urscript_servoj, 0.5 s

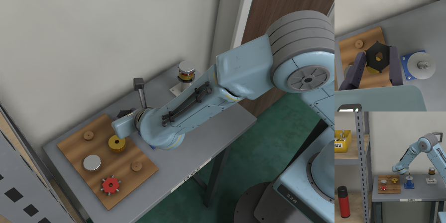R joints 38 37 -7 109 -105 44 -54, 396 -484 133, -11 -80 -59, -99 14 0, 44. Torso joints 532. Camera 650 -51 805, -39 -45 -80, -75 66 0
servoj([0.6586, 0.6508, -0.1193, 1.9091, -1.8389, 0.7736, -0.9338])
rq_move(101)
set_torso([0.532])

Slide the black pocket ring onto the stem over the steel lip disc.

servoj([0.6846, 0.5424, -0.1234, 2.0690, -2.0599, 0.6906, -0.7803])
rq_move(134)
